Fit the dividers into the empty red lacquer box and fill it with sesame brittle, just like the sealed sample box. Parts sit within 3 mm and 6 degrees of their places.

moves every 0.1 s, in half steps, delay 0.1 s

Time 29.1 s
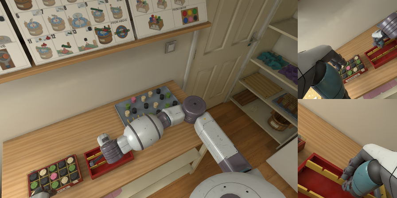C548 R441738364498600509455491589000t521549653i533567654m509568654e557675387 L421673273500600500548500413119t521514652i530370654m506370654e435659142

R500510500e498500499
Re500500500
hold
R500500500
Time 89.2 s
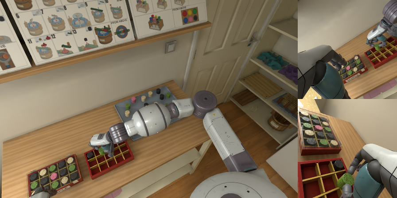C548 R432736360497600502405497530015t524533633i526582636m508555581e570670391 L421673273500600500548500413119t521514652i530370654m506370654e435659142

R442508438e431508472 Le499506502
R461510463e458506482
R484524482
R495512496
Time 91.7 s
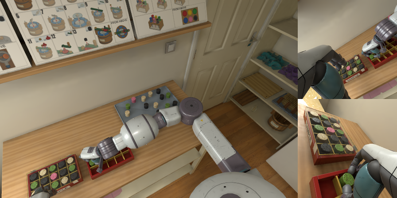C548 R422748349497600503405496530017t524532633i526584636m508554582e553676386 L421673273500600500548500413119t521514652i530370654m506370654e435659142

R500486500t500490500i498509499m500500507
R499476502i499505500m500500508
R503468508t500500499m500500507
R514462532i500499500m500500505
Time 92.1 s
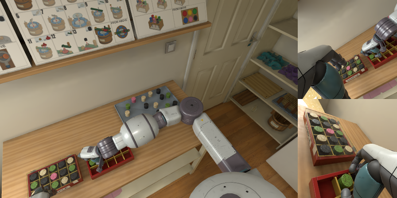C548 R422745349497600503405496530031t524522633i524592635m508554588e554675386 L421673273500600500548500413119t521514652i530370654m506370654e435659142

R528464560e548476519
R540478587t500501500e563486525
R546492599e567500527
R548502604e571508527
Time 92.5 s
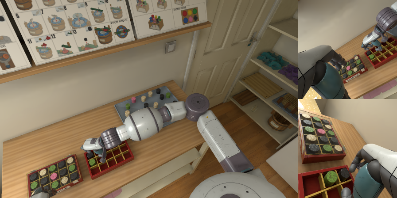C548 R426738359496600503405496530028t524524633i525591635m508554593e562671389 L421673273500600500548500413119t521514652i530370654m506370654e435659142

R548500606e568508523
R548498606e566506520
R549502602e560512517
R548500604e559508515
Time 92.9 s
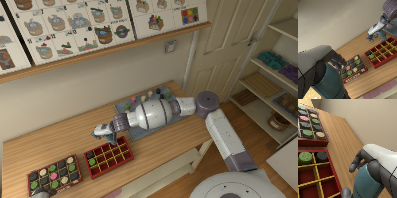C548 R437738381497600502405496530028t524525633i525591635m508554593e576673394 L421673273500600500548500413119t521514652i530370654m506370654e435659142

R548500604e553510512
R547500603e554512511
R547500603e549510508
R548502604
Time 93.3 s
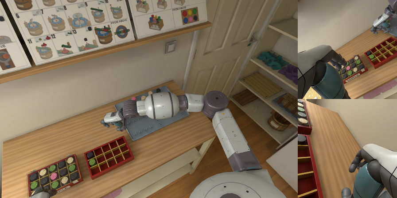C548 R447738402497600502405496530028t524525633i525591635m508554593e588675397 L421673273500600500548500413119t521514652i530370654m506370654e435659142

R548498606
R547502603
R546502601e529516504
R540510587e518514504
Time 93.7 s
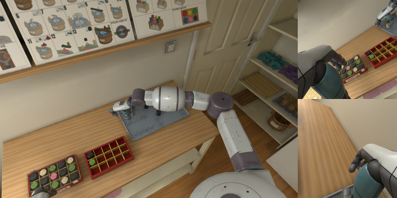C548 R457738423497600502405496530028t524525633i525591635m508554593e596679398 L421673273500600500548500413119t521514652i530370654m506370654e435659142

R532520571e514516502
R517526540
R508524517
R501514503
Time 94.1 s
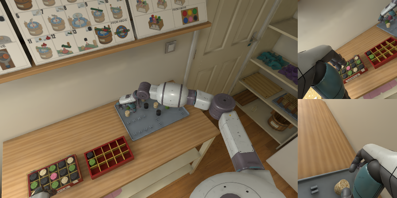C548 R464742438497600502405497530028t524525633i525591635m508554593e599682398 L421673273500600500548500413119t521514652i530370654m506370654e435659142

R500506500
hold
hold
R500512500t500502500i500498500
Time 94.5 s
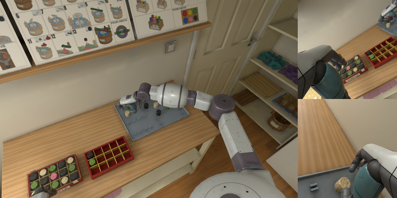C548 R464744438497600502405497530028t524525633i525591635m508554593e599684398 L421673273500600500548500413119t521514652i530370654m506370654e435659142

R501524503t500505500i501495500
R501530503
R499524502t500504500i501495500
R500514500t500503500i500495500
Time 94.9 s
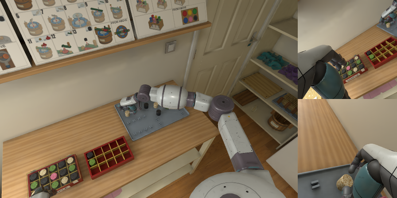C548 R464748438497600502405497530021t524529633i525587635m508554593e599686398 L421673273500600500548500413119t521514652i530370654m506370654e435659142

Ri500495500
Rt500502500i500495500
Ri500499500
Rt500500499i500499499m500500499
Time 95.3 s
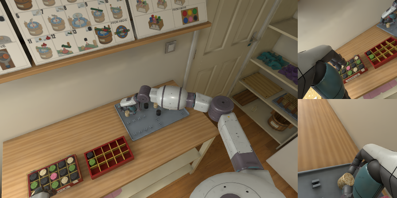C548 R464749438497600502405496530017t524531633i526582635m508554593e599687398 L421673273500600500548500413119t521514652i530370654m506370654e435659142

Rt500502499i500498499m500500496
hold
Rt500503499i500496499m500500496
Ri501496499m500500496
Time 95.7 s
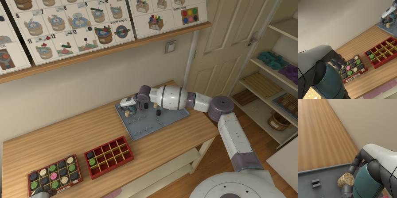C548 R464750438497600502405497530016t524532633i526582635m508554589e599687398 L421673273500600500548500413119t521514652i530370654m506370654e435659142

R500496500i501495499m500500496
R500484500m500500496
R499468497m500500496e500478500
R496440489e498464499
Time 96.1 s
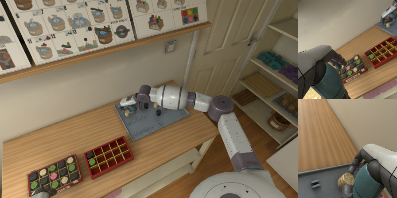C548 R464748438497600502405497530015t524533633i526582636m508554584e599686398 L421673273500600500548500413119t521514652i530370654m506370654e435659142

R490424474m500501497e496458498
R478440440e495460498
R470476408
R462496392
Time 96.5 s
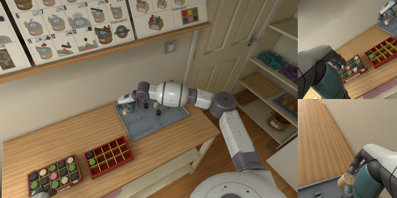C548 R461736430497600502405496530015t524533633i526582636m508555581e599679398 L421673273500600500548500413119t521514652i530370654m506370654e435659142

R460498391
R460500391e469480495
R463500390e467480495
R461498389e459482493
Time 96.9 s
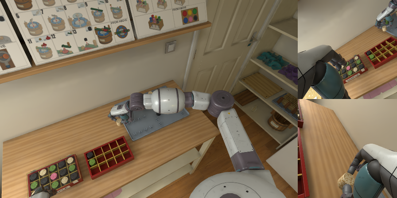C548 R453736408497600503405496530015t524533633i526582636m508555581e595675397 L421673273500600500548500413119t521514652i530370654m506370654e435659142

R463500390498498499500e458486492
R460500391e454486491
R462500392e450486489
R460502391e447490488
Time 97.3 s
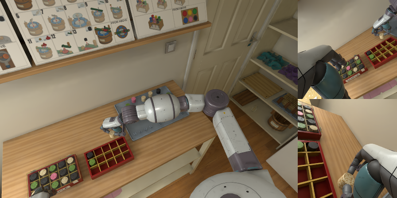C548 R445735385497600502404496529015t524533633i526582636m508555581e586672396 L421673273500600500548500413119t521514652i530370654m506370654e435659142

R462500392e441492485
R460498391e438490482
R463500390e433492479 Le500502500
R460498391e430492476
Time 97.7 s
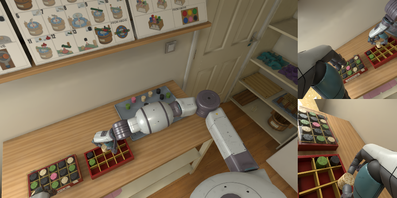C548 R435735361496600502404496529015t524533633i526582636m508555581e570668391 L421672273500600500549500413119t521514652i530370654m506370654e435658142

R464508393500500500500e431496474
R465498406
R473504421
R483516449
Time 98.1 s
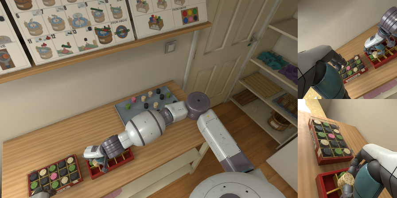C548 R428736341496600503405496529015t524533633i526582636m508555581e557668386 L421673273500600500548500413119t521514652i530370654m506370654e435659142

R491520476
R498516495
hold
hold
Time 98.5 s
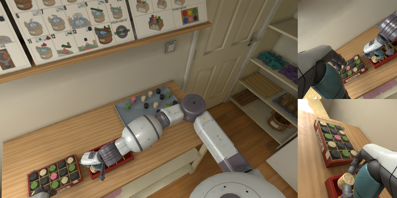C548 R427739338496600502405496529015t524533633i526582636m508555581e554670385 L421673273500600500548500413119t521514652i530370654m506370654e435659142

hold
R500508500
R499520502
R499532502e497516501
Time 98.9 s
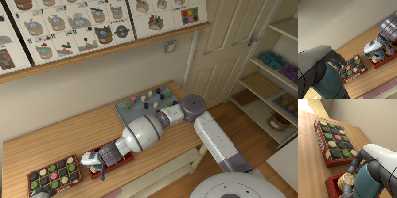C548 R427740338496600502404496529015t524533633i526582636m508555581e555670385 L421673273500600500548500413119t521514652i530370654m506370654e435659142

R499538502e496518500
R500532500e499516502
R500522500e499514502
R500510500e498502499
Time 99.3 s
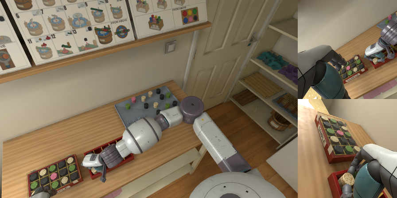C548 R427747338496600502404496529015t524533633i526582636m508555581e554674386 L421673273500600500548500413119t521514652i530370654m506370654e435659142

hold
hold
hold
Rt500501500i500496498
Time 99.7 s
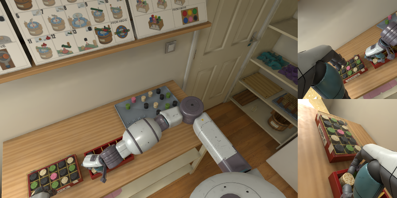C548 R427748338496600502404496529015t524533633i526582636m508555581e554674386 L421673273500600500548500413119t521514652i530370654m506370654e435659142

Ri500499499
Rt500499500i500501500
hold
Rt500498500
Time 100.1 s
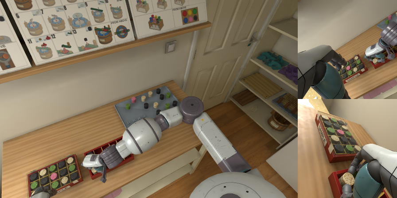C548 R427747338496600502404496529016t524532633i526583636m508555581e554674386 L421673273500600500548500413119t521514652i530370654m506370654e435659142

Ri500501500
R500494500t500496501i500503500
R500486500t500492501i499509500m500499504
R502474501t500492500i499508499m500500507
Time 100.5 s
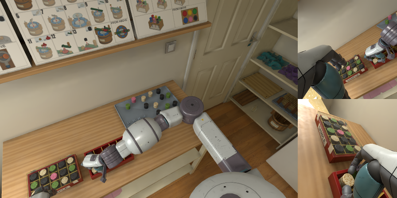C548 R427747338496600502404496529020t524529633i526585636m508555581e554674386 L421673273500600500548500413119t521514652i530370654m506370654e435659142

R506466507t500496499i499505499m500500508
R521462531t500500499m500500507
R541466557m500500505e561482525
R558480582t500501500e582486532
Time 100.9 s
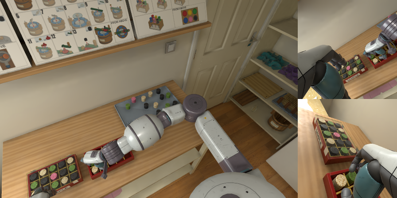C548 R430740342496600503404496529029t524524633i525592635m508554590e557671387 L421673273500600500548500413119t521514652i530370654m506370654e435659142

R565492592m500500502e593490532
R568500595 Le499500502
R568498595e594502526
R568506593e591510522
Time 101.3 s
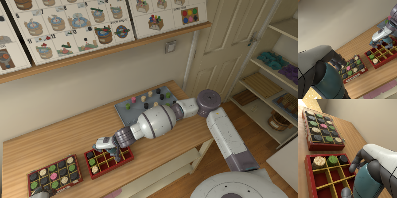C548 R443738360496600502404495529028t524524633i525592635m508554592e575669393 L421673273500600500548500413119t521514652i530370654m506370654e435658142

R566494594e593496517
R568502593e590502513
R568500595e587506510
R568502595e585506506
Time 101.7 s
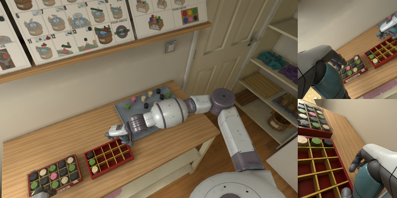C548 R457738379496600502404496529028t524524633i525592635m508554593e594670397 L421673273500600500548500413119t521514652i530370654m506370654e435659142

R568502595e577508503
R568498595e576506501
R568500595e572512499
R567500597e567510497
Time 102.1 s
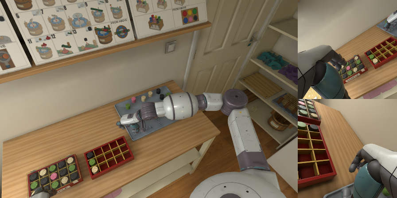C548 R472738399496600502404496529028t524524633i525592635m508554593e611672398 L421673273500600500548500413119t521514652i530370654m506370654e435659142

R568500595e563510495
R568498595e560508493
R568502595e555516494
R568498595e549514493
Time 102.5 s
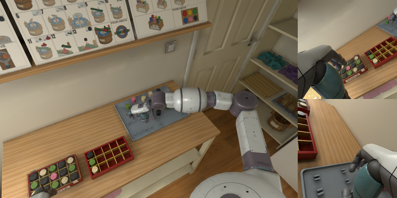C548 R486738418496600502404496529028t524524633i525592635m508554593e624674397 L421673273500600500548500413119t521514652i530370654m506370654e435659142

R568502595e543512492
R568498595
R568500595
R568504593501502498500
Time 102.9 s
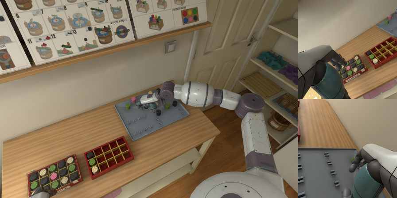C548 R500738437497600501404496529028t524524633i525592635m508554593e634677395 L421673273500600500548500413119t521514652i530370654m506370654e435658142

R566502594e521512496
R556510581e514510497
R546520564e512514497
R527522538
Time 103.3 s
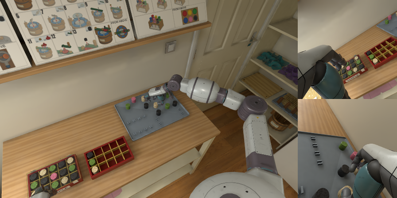C548 R514740456497600501405497530028t524524633i525592635m508554593e639682394 L421673273500600500548500413119t521514652i530370654m506370654e435659142

R512526516
R501520503
hold
hold
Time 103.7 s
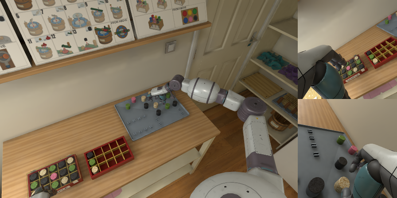C548 R515744458497600502405497530028t524524633i525592635m508554593e639683394 L421673273500600500548500413119t521514652i530370654m506370654e435659142

hold
R502512501t500502500i500498500
R503524499499500502500t500505500i501495500
R503530499
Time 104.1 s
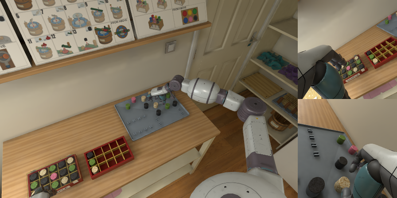C548 R515745458497600502405497530027t524525633i525591635m508554593e639684394 L421673273500600500548500413119t521514652i530370654m506370654e435659142

R502524501t500504500i501495500
R500512500t500503500i500495500
Ri500495500
Rt500502500i500495500
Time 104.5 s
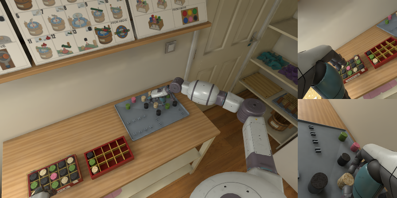C548 R516749458497600501405496530018t524530633i525584635m508554593e639686394 L421673273500600500548500413119t521514652i530370654m506370654e435659142

Rt500503500i501495500
Rt500499500i500499500
Rt500502499i500498499m500500497
Rm500499496
Rt500504499i500496499
Ri501496499m500500496
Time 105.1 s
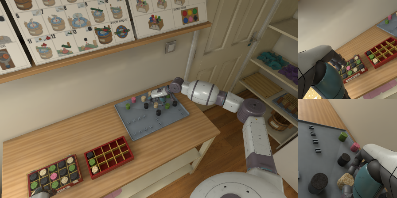C548 R516749458497600501405496530016t524532633i526582635m508554590e639686394 L421673273500600500548500413119t521514652i530370654m506370654e435659142

R500498500m500500496
R500486500m500500496
R498468499m500500496e500482500
R492440492e497470501
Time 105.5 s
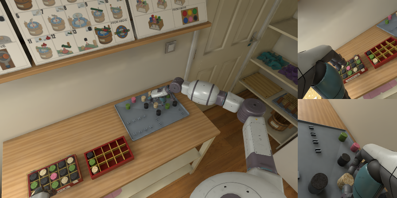C548 R516748458497600501405496530015t524533633i526582635m508554585e639686394 L421673273500600500548500413119t521514652i530370654m506370654e435659142

R481424479m500501497e493460501
R457442453
R434472432
R422498418e464482508
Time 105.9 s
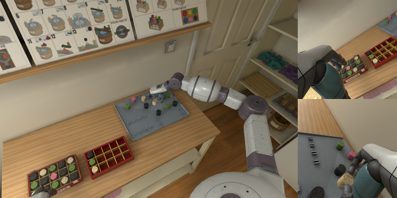C548 R512736454496600502405496530015t524533633i526582636m508555582e638679394 L421673273500600500548500413119t521514652i530370654m506370654e435659142

R420500417e462480507
R421500415e457480508
R423500416e453484508
R423500416e448488508
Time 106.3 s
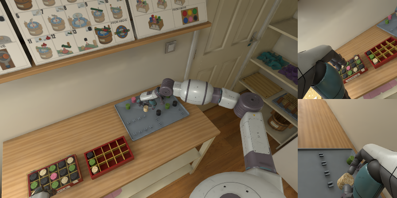C548 R495735437497600502405496530015t524533633i526582636m508555581e630676396 L421673273500600500548500413119t521514652i530370654m506370654e435659142

R421498415e442488507
R421500415e439486506
R421500415e435486504
R421500415e431486503
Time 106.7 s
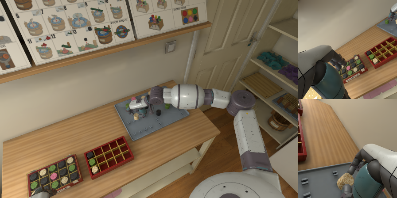C548 R479735420497600502405496530015t524533633i526582636m508555581e619673397 L421673273500600500548500413119t521514652i530370654m506370654e435660142

R423502416e428490501
R423500416e426488498
R423500416e421490496
R421500415e418486493
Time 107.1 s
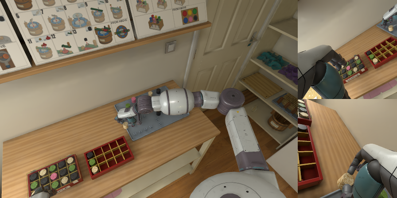C548 R463736403497600502405496530015t524533633i526582636m508555581e604670397 L421673273500600500548500413119t521514652i530370654m506370654e435659142

R421500415
R420498417
R422498418e411494483
R422500418e411492479
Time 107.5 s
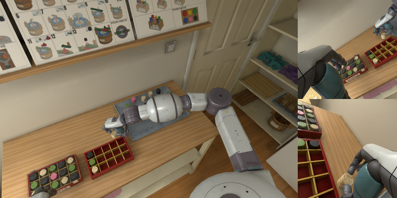C548 R447735386497600502405496530015t524533633i526582636m508555581e587669396 L421673273500600500548500413119t521514652i530370654m506370654e435659142

R425500417e411490474
R433502425
R444506438
R464516462
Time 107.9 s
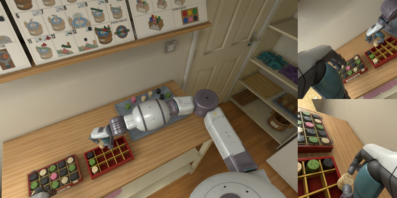C548 R431735370497600502405496530015t524533633i526582636m508555581e569667391 L421673273500600500548500413119t521514652i530370654m506370654e435659142

R483520484
R496516498
hold
hold
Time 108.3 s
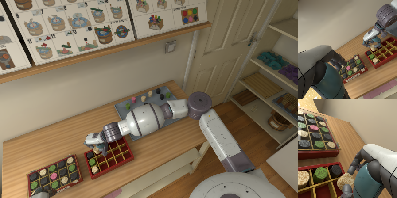C548 R426739365496600502405496530015t524533633i526582636m508555581e563670389 L421673273500600500548500413119t521514652i530370654m506370654e435659142

hold
R502508501
R501520503e502502501
R501532503
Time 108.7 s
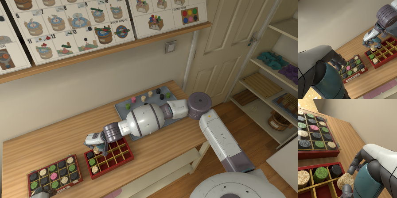C548 R426739365496600502405496530015t524533633i526582636m508555581e563670389 L421673273500600500548500413119t521514652i530370654m506370654e435659142

R500536500
R500532500
R500522500
R500510500
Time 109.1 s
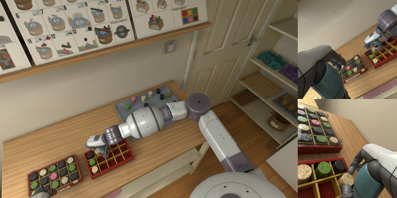C548 R426746365496600502405496530015t524533633i526582636m508555581e562673389 L421673273500600500548500413119t521514652i530370654m506370654e435659142

hold
R500500500
hold
Rt500501500i500497499
Ri500499500
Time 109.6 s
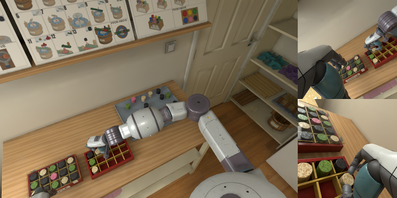C548 R426747365496600502405496530015t524533633i526582636m508555581e562674389 L421673273500600500548500413119t521514652i530370654m506370654e435659142

Rt500499500i500501500
R500502500
Rt500499500i500501500
Rt500498500
R500500500t500496501i500503500
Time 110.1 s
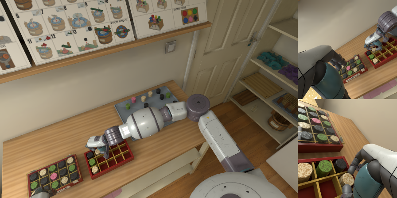C548 R426747365496600502405496530017t524532633i526584636m508555581e562674389 L421673273500600500548500413119t521514652i530370654m506370654e435659142

R500494500t500491501i499508499m500500503
R500486500t500490500i499508499m500500507
R502476501m500500508
R507468505t500500499m500500507
